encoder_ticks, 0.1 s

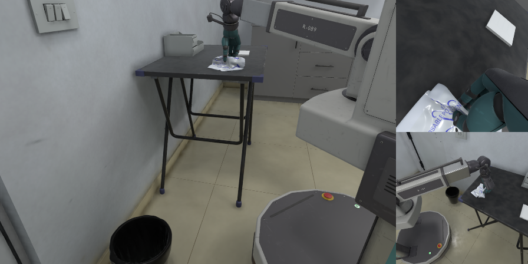R joints -6 99 122 -12 -88 53, 683 48 782, -21 28 -94, 64 -68 -35, 0, tips 16 42 120, 21 59 122, 4 56 124, -13 59 120, -28 55 107. Torso joints 412. Camera -279 726 1013, 78 -43 -46, -49 -87 -2
1983,3178,122,1909,1050,2649,0,16,42,120,21,59,122,4,56,124,-13,59,120,-28,55,107,412

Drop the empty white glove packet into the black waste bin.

1983,3182,123,1909,1046,2648,0,16,44,119,21,55,121,4,53,122,-13,57,120,-27,53,107,412
